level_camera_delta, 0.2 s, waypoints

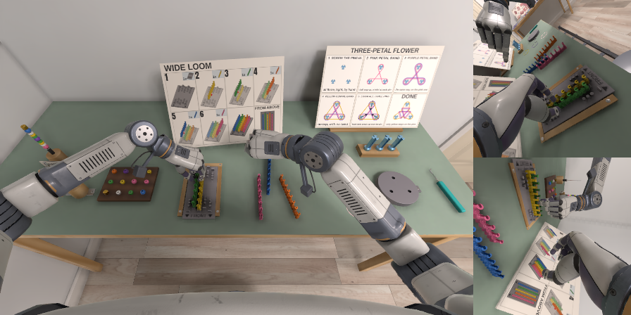R 67 491 423, -7 62 78, -100 0 -9, 23, tips 15 21 125, 15 74 125, 6 43 74, -10 41 66, -21 39 59. L -133 590 363, 7 100 0, -100 7 5, 4, tips 15 -32 125, 16 -59 125, 7 -44 68, -10 -41 61, -21 -39 55. Base. Head 0 53. Camera 633, 0 80 61, 100 0 0

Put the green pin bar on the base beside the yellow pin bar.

R500500500i500500500m500500499r500500500l500500500 L499487500501500503502t500501500i500494501m500500500r500500500l500500500 B500501500 E497499
